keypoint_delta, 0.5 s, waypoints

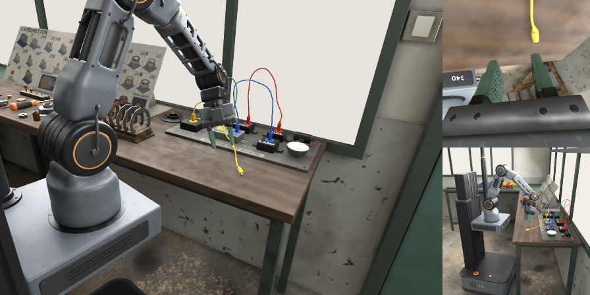R 27 347 761, 24 88 -40, 97 -24 5, 41. Base. Camera 425, 3 43 90, 100 -7 0

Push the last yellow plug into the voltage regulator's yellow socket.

R560536510482437414483459429 B500500500
